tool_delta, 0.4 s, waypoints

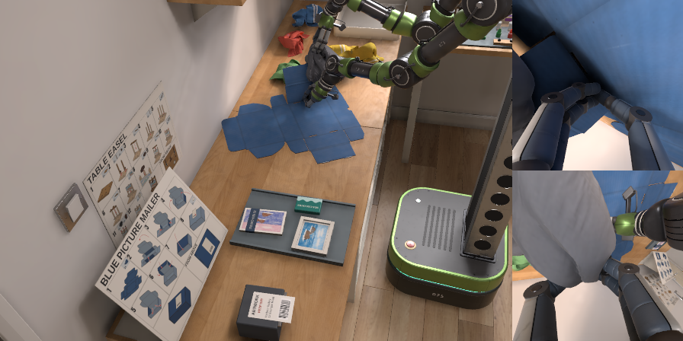R 147 1019 1724, -37 80 -47, 26 -39 -88, 3, tips 0 -27 144, 12 -8 143, -12 -6 144. L 97 1202 1644, -42 72 55, -34 43 -83, 0, tips 0 4 143, 12 -5 141, -12 -3 146. Base. Camera 1221, -7 70 72, 100 10 0

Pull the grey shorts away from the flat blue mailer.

R483511487505496496498t500516495i500491494m500489493 L514513511497501501500t500501501i500501505m500500500 B500500500
